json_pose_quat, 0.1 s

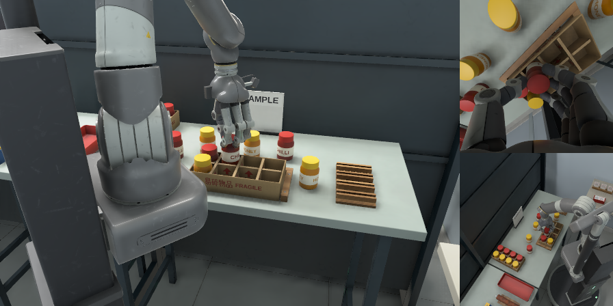R 388 195 127, -1 -9 -100, -6 -99 9, 39, tips 0 -29 175, 30 19 176, 0 34 179, -30 19 176. Camera -133 -603 591, 48 74 -48, 83 -55 -1
{"arm": {"position": [0.388, 0.195, 0.127], "rotation": [0.046, 0.999, -0.029, -0.003], "gripper": 0.039, "thumb": [0.000, -0.029, 0.175], "index": [0.030, 0.019, 0.176], "middle": [0.000, 0.034, 0.179], "ring": [-0.030, 0.019, 0.176]}}

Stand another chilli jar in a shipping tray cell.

{"arm": {"position": [0.388, 0.194, 0.110], "rotation": [0.045, 0.999, -0.028, -0.003], "gripper": 0.024, "thumb": [0.000, -0.017, 0.172], "middle": [0.000, 0.015, 0.174], "ring": [-0.030, 0.020, 0.176]}}
